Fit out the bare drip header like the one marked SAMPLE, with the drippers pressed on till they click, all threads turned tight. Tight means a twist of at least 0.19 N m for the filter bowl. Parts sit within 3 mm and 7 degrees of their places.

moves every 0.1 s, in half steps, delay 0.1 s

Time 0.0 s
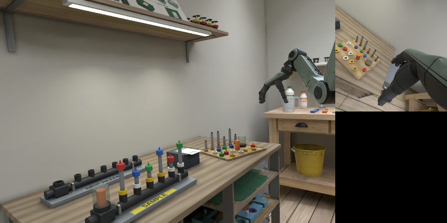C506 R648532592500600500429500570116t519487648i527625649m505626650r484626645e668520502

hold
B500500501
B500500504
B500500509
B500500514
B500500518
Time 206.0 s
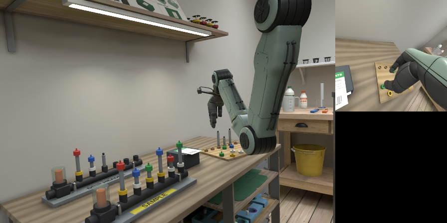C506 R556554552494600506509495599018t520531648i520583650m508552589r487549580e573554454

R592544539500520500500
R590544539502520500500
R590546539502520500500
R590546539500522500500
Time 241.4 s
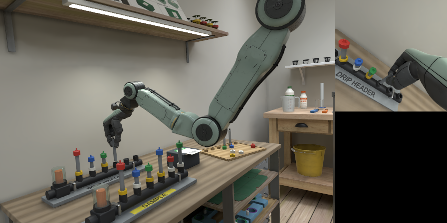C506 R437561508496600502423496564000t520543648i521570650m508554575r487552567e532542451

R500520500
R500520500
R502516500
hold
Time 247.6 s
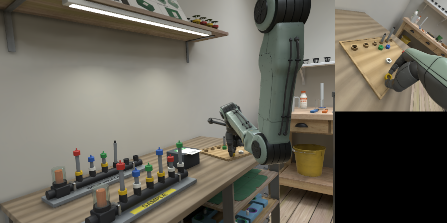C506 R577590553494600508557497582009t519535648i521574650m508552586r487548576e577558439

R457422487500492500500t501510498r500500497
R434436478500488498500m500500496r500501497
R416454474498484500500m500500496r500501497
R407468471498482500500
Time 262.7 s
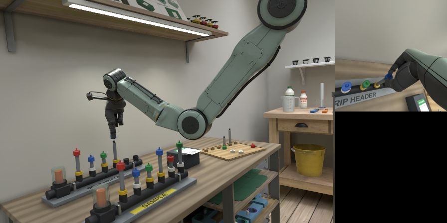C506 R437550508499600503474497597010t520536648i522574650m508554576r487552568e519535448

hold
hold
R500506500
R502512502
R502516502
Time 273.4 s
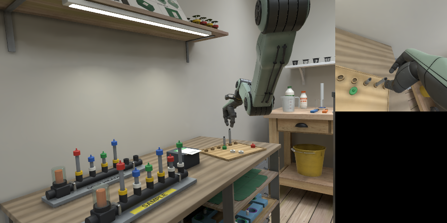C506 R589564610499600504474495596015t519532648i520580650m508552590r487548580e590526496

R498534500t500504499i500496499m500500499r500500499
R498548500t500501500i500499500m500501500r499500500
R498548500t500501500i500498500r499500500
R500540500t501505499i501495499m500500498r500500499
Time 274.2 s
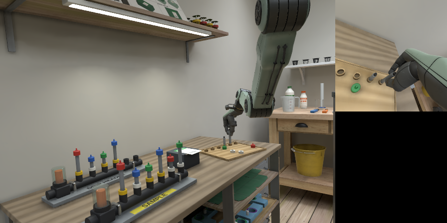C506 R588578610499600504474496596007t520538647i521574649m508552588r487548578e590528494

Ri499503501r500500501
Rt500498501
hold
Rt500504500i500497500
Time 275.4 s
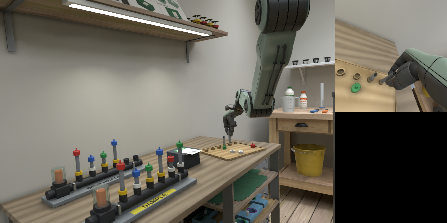C506 R588578610499600504474495596001t520541648i522570650m508552589r487548579e590528494

R500468500t502516495m500500496r500500496
R496440498m500500496r500500497
R487418492500498500500m500500496r500500497
R470414482500496500500i501486495m500500496r500501497
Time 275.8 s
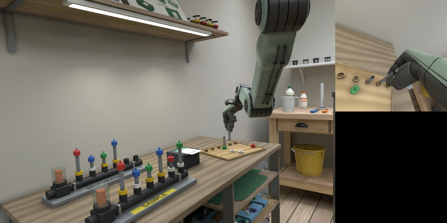C506 R588569609499600505474495596000t519542648i523569649m508552583r487548574e590528494

R447430470500492500500
R427454455498490500500t504516495m500500496r500501497
R415478450498488500500
R410494447498488500500m500501497r500501497
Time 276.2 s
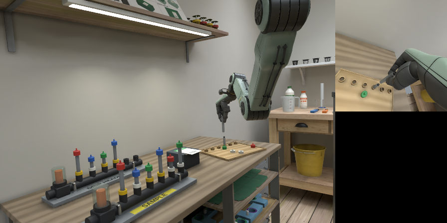C506 R575555602499600505468495595000t518542648i522569649m508553578r487550570e586530492

R410498445498488500500
R410498445498488500500
R410500445498488500500m500501499r499501499
R410500447498488502500
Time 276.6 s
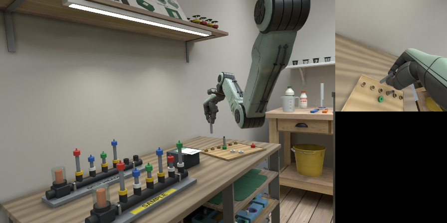C506 R555555590499600505460495591000t519542648i522569649m508554576r487551568e577537485

R410500447498488502500
R412498447500488500500
R412498445500486500500
R412498445498488502500
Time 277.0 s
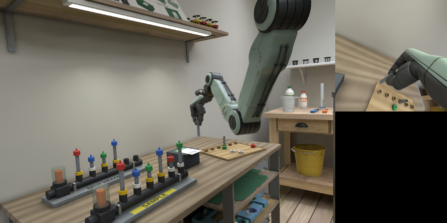C506 R535554578499600505451495587000t519542648i522569649m508554576r486551567e570541479

R412498447498488502500
R412498447500488500500
R412498447500488500500
R412498447498488502500
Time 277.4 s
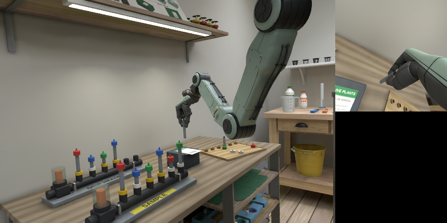C506 R515554566498600505444495582000t519542648i522569649m508554576r486551567e563543473

R412496447498488502500
R412498447500488500500
R412498447500488500500
R412498447500488502500
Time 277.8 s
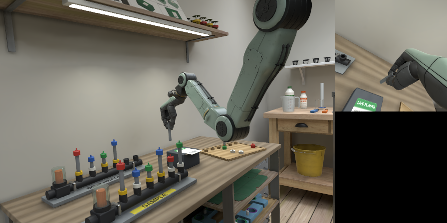C506 R495553554498600504436496577000t519542648i522569649m508554576r486551567e555544469

R414498448500488502500t505516495
R412496447500488502500
R412496447500488500500
R412500447500488500500
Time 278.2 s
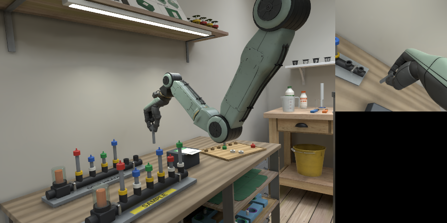C506 R476553542497600504429495571001t520542648i522569649m508554576r486551567e547544465

R414508448500488502500
R423518453500490502500
R449532468500492502500
R474536483
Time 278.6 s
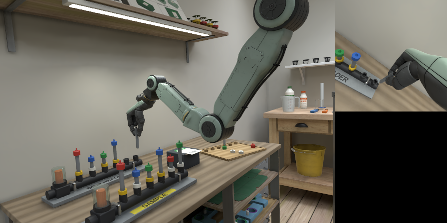C506 R458556531497600504424495565001t520542648i522569649m508554576r486551567e540542461

R493522495
R500506500
hold
hold
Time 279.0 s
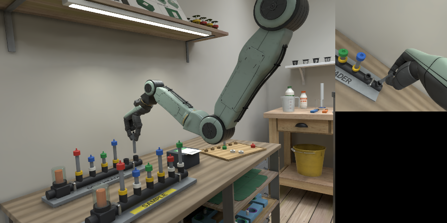C506 R456560530496600503423495564001t520542648i522569649m508554576r486551567e540543460

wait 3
R502502500
hold
R500500500
hold
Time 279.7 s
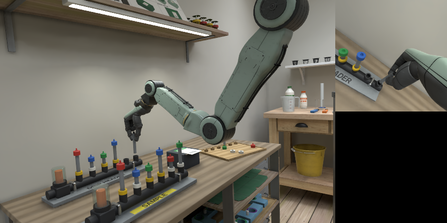C506 R456560530496600503423495564001t520542648i522569649m508554576r486551567e540543459

hold
R500504500498500498500
R500512500496500496500
R500518500
R500518500
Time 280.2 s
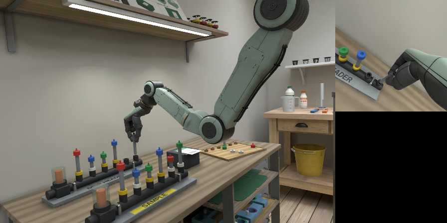C506 R456562530498600502423497564001t520542648i522569649m508554576r486551567e539543460

R500520500
R500520500
R500514500
hold
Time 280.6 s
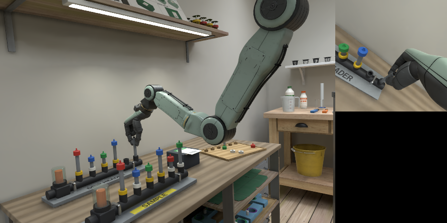C506 R456566530498600502423498564001t520542648i522569649m508554576r486551567e540543459

R500500500
hold
Rt503514496i502487496
R500502500t501506498i501494498
R500506500t500499500i500499500
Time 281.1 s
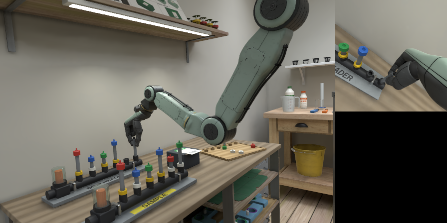C506 R456566530498600502423497564001t520542648i521570650m508554576r486551567e541544459

R500506500i500500499
Ri500501500
Rt501500500i500501500
Rt501498500i500502500
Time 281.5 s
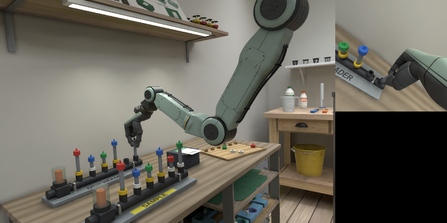C506 R456567530498600502423497564004t520540648i521571650m508554576r486551567e541544459

R517500512t500495500i499505500m500499502r500499502
R539500529t499495500i499506500m500500502r500498506
R561500547i499504500m500500506r501497508
R578498559m500497507r501498508
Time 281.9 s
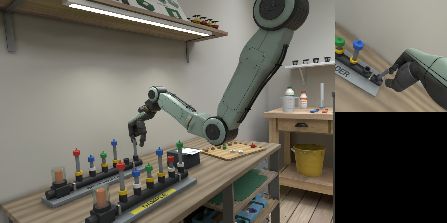C506 R462567534498600502423497564011t520535649i521577650m508554578r486550571e543544459

R587500565m499499508r500499506
R587500565m499501505
R587500565m500502504
R587500565m500500503r500500501
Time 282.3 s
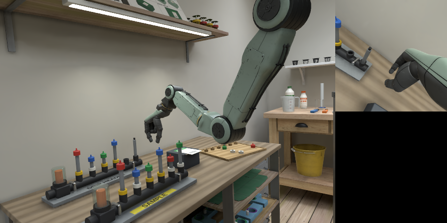C506 R481567549498600502423497564012t519535648i521578650m508553586r486548579e550545465

R587500567m500500502
R587498567m500499502
R585498564
R585498564
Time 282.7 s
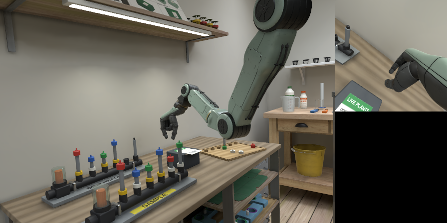C506 R500567563498600502423497564012t519535648i521578650m508552589r486548579e558543472

R587498565502500500500
R587500565
R589498563
R592498559
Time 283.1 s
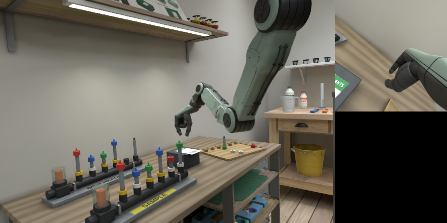C506 R519567578497600502423497564011t519535648i521578650m508552590r486548579e565539481

R594500553
R595500549
R598498544
R600498538
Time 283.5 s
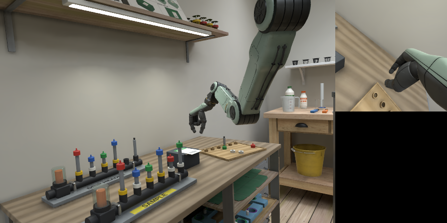C506 R541567590497600502423497564011t519535648i521578650m508552590r486548579e574533489

R602500536
R600500536
R600504536
R599510536
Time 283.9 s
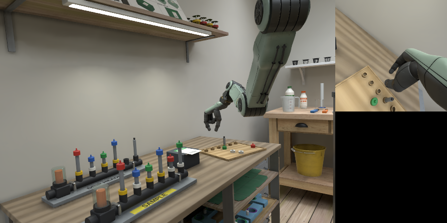C506 R563567598497600502423496564011t519535648i521578650m508552590r486548579e584527496

R577524527
R547538516502500500500
R519534506
R506514501
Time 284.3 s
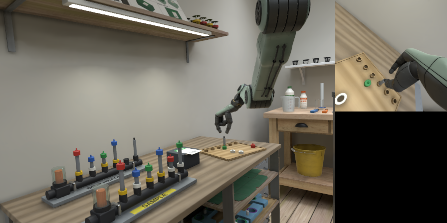C506 R578574603497600502423496564011t519535648i521578650m508552590r486548579e592519501

hold
R498500498
hold
hold
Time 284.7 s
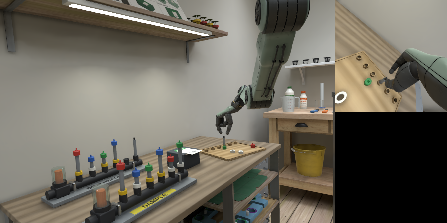C506 R578574603497600503423496564011t519535648i521578650m508552590r486548579e593519501

hold
R498500500
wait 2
R500522500
R502542500500502502500
R502544500
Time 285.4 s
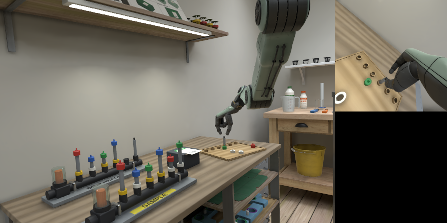C506 R578576603497600503423496564011t519535648i521578650m508552590r486548579e593519501

R500534500500500500500
R500520498
hold
hold
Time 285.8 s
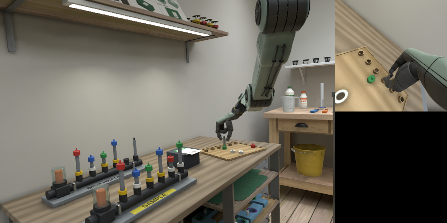C506 R578584603496600502423496564011t519535648i521578650m508552590r486548579e593518502

hold
Rt500501500
R498502500t500505500i500496500
hold
R500500500t500504500i500496500
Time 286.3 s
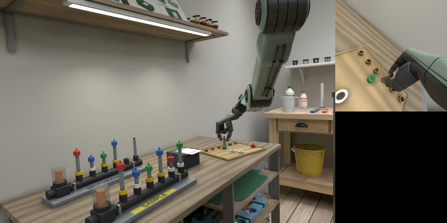C506 R578584603496600502423496564008t519537649i521576650m508552590r486548579e593519502

Rt500504500i501496500
Rt500504500i501496500
Rt500504500i501496500
R500494500t500502499i500498499
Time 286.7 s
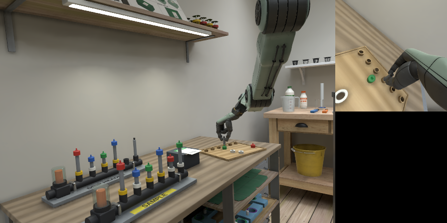C506 R578584603496600503423496564002t520541649i522572650m508552590r486548579e593518502

R500472500t501508497i501492497m500500497r500501498
R498446498t501514495i502486495m500499496r500500496
R489424489t501515495i502486495
R478416479500498500500i502486495m500500496r500500497
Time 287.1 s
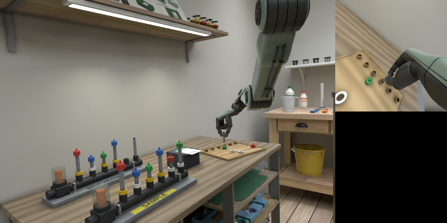C506 R578576603497600503423496564000t520543648i522570649m508552587r486548577e593519501

R462428463500494500500m500500496r500500497
R446450445498494500500m500500496r500501497
R435472434498492500500m500500496r500501497
R426488429498492502500m500500496r500501497
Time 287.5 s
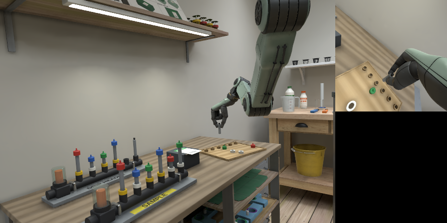C506 R569562593497600503421495561000t519543648i521570649m508552582r486549573e589527496

R422496424498492502500
R423498422498490500500m500501497r500501497
R421498422498490500500
R421498422498492502500
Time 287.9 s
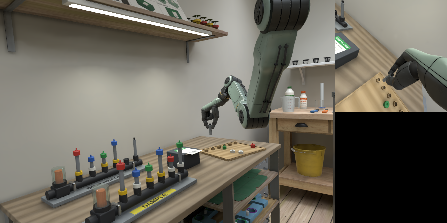C506 R552560577497600503417496556000t519543648i521570649m508553578r486550569e581537485

R423498422498490502500t502514495m500501498r500502499
R423498422498490502500
R423498422498492502500
R422498424498492500500
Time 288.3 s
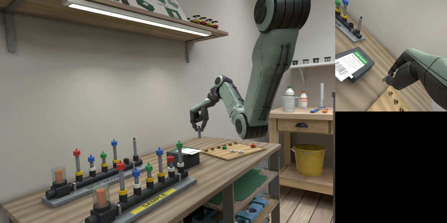C506 R535560559496600503414495551000t519543648i521570649m508554575r486552568e575545474

R422498424498490500500
R422498424498490502500
R420498426500492502500
R418496430500492502500
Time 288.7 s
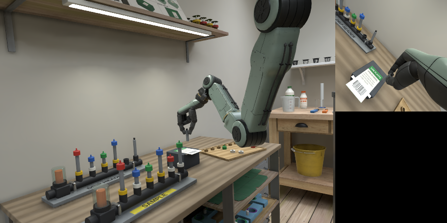C506 R517559543496600502411496545000t520543648i521570649m508554575r486552568e569549464

R413498437498490500500
R408498447498490500500
R402498458500492502500
R397500468500492502500
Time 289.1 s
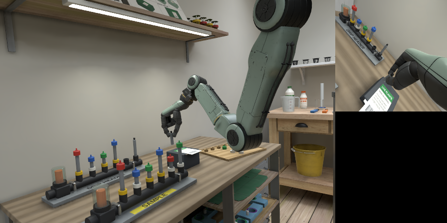C506 R497558529497600502408496539000t520543648i521570649m508554575r486552568e562551458

R396500476500492502500
R396498480500492502500
R395500482500492502500
R393500483500492502500
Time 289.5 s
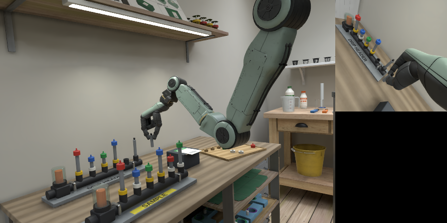C506 R474559524496600501406496533000t520543648i521570649m508554575r486552568e552548459

R393502483500490502500
R395508484502492502500
R419524486502494502500
R451540492
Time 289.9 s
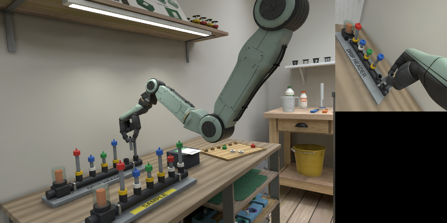C506 R451560520497600501404496527000t520543648i521570649m508554575r486552568e540542462

R478534497
R494516501
hold
hold
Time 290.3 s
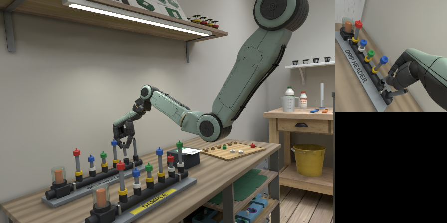C506 R446566519496600501404496526000t520543648i521570649m508554575r486552568e537541461

R502500500500498500500
hold
R500502500
R502508500500500502500
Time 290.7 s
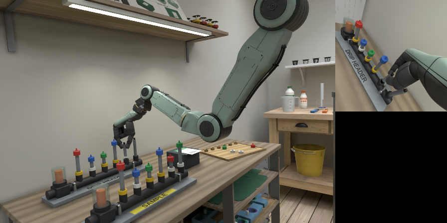C506 R446566519496600501403496525000t520543648i521570649m508554575r486552568e538541461

R504516498
R504520500
R502520500
R500520500
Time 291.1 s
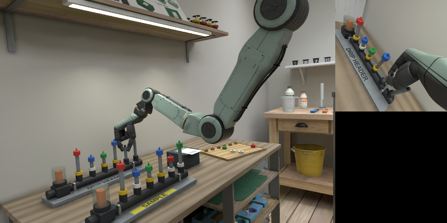C506 R447570519495600501403495525000t520543648i521570649m508554575r486552568e539542460

R500518500
R500510500
R500502500502500500500
R500500500
